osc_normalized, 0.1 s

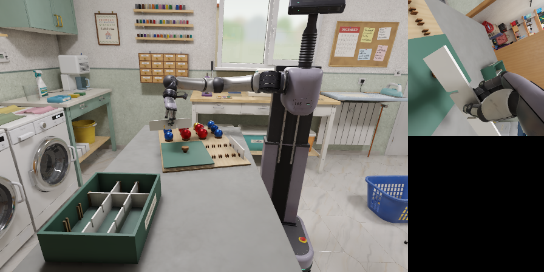R 304 -606 1023, 14 -14 -98, 90 43 6, 1, tips 13 33 105, 20 47 106, 6 47 105, -9 35 51. Base. Camera 1251 -300 1315, -93 -15 -34, -16 99 2

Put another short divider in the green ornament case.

[0.006, -0.070, 0.000, -0.004, 0.002, -0.112, 0.99, 0.000, 0.000, 0.000, 0.000, 0.000, 0.000, 0.000, 0.000, 0.000, 0.000, 0.000, 0.000, 0.000, 0.000, 0.000]
